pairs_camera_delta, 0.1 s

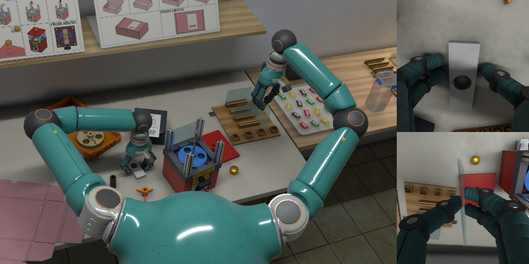R 206 -92 1579, -17 72 67, -82 27 -50, 0, tips 0 -8 145, 12 7 146, -12 7 146. L -209 124 1687, -14 68 72, -84 31 -45, 44, tips 0 31 145, 12 -30 147, -12 -30 147. Base. Camera 1318, 12 -70 -70

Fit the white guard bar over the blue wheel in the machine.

R: position x=+0 y=+0 z=+0 thumb thumb_x=+0 thumb_y=+15 thumb_z=-7 index index_x=+0 index_y=-11 index_z=-5 middle middle_x=+0 middle_y=-14 middle_z=-7 | L: position x=+0 y=+3 z=+3 rotation rx=+0.0 ry=+0.0 rz=+0.0 grip=+1 thumb thumb_x=+0 thumb_y=+1 thumb_z=+0 index index_x=+0 index_y=+0 index_z=+0 middle middle_x=+0 middle_y=+0 middle_z=+0 | base forward=+0 left=+0 turn_left=+0.0
